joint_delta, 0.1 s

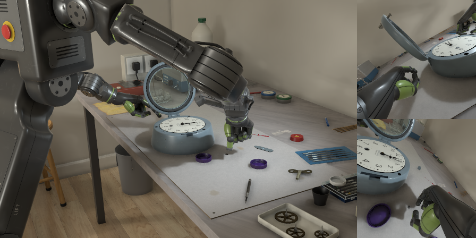R joints 15 67 -46 97 63 -28 5, 421 -340 22, -3 8 -100, 94 35 0, 4, tips 17 33 107, 18 60 108, 6 44 74, -10 40 66, -22 39 60. L joints 38 40 -80 99 2 -24 68, 449 42 26, 15 -34 -93, -83 47 -31, 0, tips 33 -78 94, 29 -110 122, 5 -40 64, -10 -38 59, -22 -37 54. Torso joints 470. Base. Camera -638 -989 554, 74 59 -33, 61 -79 -4

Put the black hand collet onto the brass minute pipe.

R520497479481572506396500t500500500i500500499m500500500r501500500l501500499 Li500500500m500501501r500500500l500500500
